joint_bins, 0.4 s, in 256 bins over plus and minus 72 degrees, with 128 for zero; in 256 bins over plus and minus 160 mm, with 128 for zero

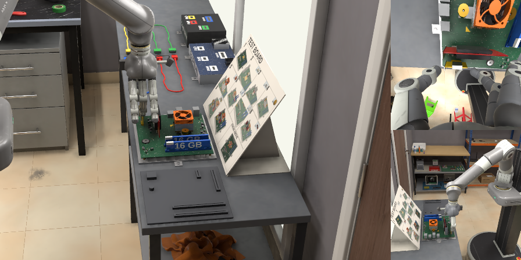R joints -58 41 -39 99 15 59 84, 555 269 94, 0 -1 -100, -8 -100 1, 68, tips 0 -47 176, 30 119 162, 0 44 178, -30 123 158. Torso joints 735. Camera 271 -1519 1106, 21 83 -52, 97 -23 3

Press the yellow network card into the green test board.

124 119 123 124 115 142 129 114 128 128 128 128 131 126 128 128 128 128 128 128 128
